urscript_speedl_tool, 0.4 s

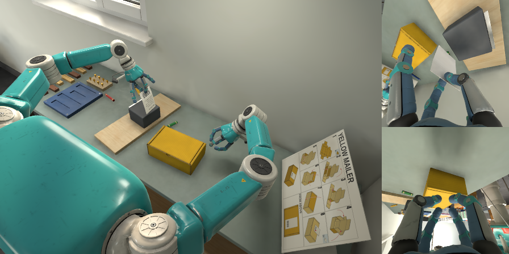R 124 754 637, -59 80 6, -64 -42 -64, 24, tips 0 -19 123, 18 0 123, 0 18 123, -18 0 123. L -194 676 881, 42 90 -13, -80 43 42, 0, tips 0 6 123, 77 0 121, 0 -3 124, -77 0 121. Base. Camera 1699, 2 72 70, 100 -3 0

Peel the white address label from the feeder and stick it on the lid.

speedl(in_tool([-0.018, 0.000, 0.021, 0.00, 0.00, 0.00]), a=5) # right
rq_move(206) # right
set_thumb([0.000, 0.000, 0.000]) # right
set_index([0.000, 0.000, 0.000]) # right
set_middle([0.000, 0.000, 0.000]) # right
set_ring([0.000, 0.000, 0.000]) # right
speedl(in_tool([0.110, -0.182, 0.097, -0.32, -0.51, -1.24]), a=5) # left
rq_move(255) # left
set_thumb([0.000, 0.000, 0.000]) # left
set_index([0.000, 0.000, 0.000]) # left
set_middle([0.000, 0.000, 0.000]) # left
set_ring([0.000, 0.000, 0.000]) # left
set_base([0.000, 0.000, 0.000])
